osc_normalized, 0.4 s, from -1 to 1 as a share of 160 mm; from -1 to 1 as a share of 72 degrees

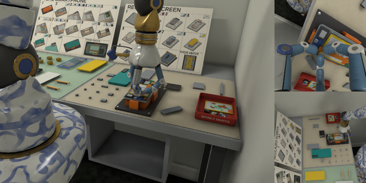R 352 -135 48, -4 1 -100, 99 16 -4, 14, tips 0 -15 132, 13 7 132, -13 8 132. Base. Camera -152 -419 324, 78 46 -42, 52 -85 3

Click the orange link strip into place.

[0.184, 0.037, 0.008, -0.003, -0.026, 0.022, 0.87, 0.000, 0.016, -0.001, -0.017, -0.009, 0.002, 0.009, -0.007, -0.002, 0.000, 0.000, 0.000]
